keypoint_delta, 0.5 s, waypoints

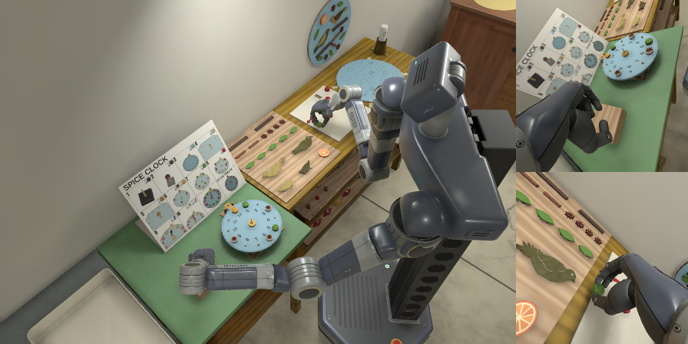R 186 1227 1256, 0 100 0, -78 0 63, 17, tips 16 31 124, 24 63 125, 6 63 125, -10 41 57, -21 40 52. L -216 1139 541, 0 100 0, 6 0 -100, 9, tips 17 -30 106, 18 -64 108, 7 -44 74, -10 -40 66, -21 -39 60. Base. Camera 1296, -5 77 63, 100 7 0

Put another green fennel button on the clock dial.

R447495386488499508511499490t501513496i499494498m500493497r499503498l500502498 L500500500500500495500500504t500500500i500500500m500500500r500500500l500500500 B500500500
